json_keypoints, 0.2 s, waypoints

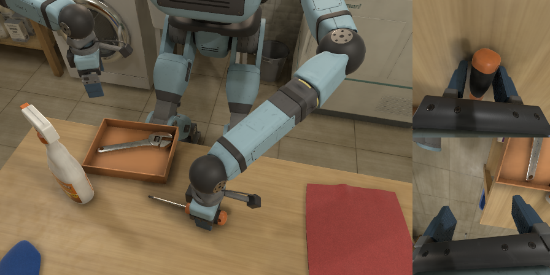R 509 -196 146, 0 0 -100, 91 41 0, 94. L 763 172 15, -1 0 -100, 99 -12 -1, 44. Camera 1123 249 748, -62 -14 -77, -22 97 0
{"right": {"points": [509.0, -195.9, 266.4, 457.1, -219.2, 146.4, 561.2, -172.8, 146.4]}, "left": {"points": [763.8, 171.7, 134.5, 795.0, 167.7, 14.4, 731.3, 175.7, 14.7]}}

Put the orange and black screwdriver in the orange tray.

{"right": {"points": [509.0, -196.0, 266.4, 457.0, -219.3, 146.4, 561.2, -172.9, 146.4]}, "left": {"points": [763.6, 171.7, 134.6, 773.0, 170.4, 14.6, 753.1, 172.8, 14.7]}}
